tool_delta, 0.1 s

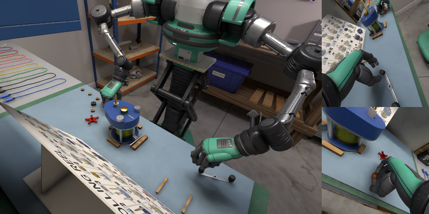R -165 506 613, 5 100 -7, -57 -3 -82, 9, tips 18 30 106, 18 64 108, 6 44 70, -10 41 62, -21 39 56. L 201 442 310, -3 100 1, 97 3 -24, 31, tips 15 -24 124, 24 -70 126, 6 -70 125, -10 -40 66, -22 -39 59. Base. Camera 525, 8 60 79, 99 -12 0

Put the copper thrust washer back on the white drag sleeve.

R500500499500500500498t500501500i500498500m500500500r500500500l500500500 L500500500500500500501t500500500i500500500m500500500r500500500l500500500 B500500500
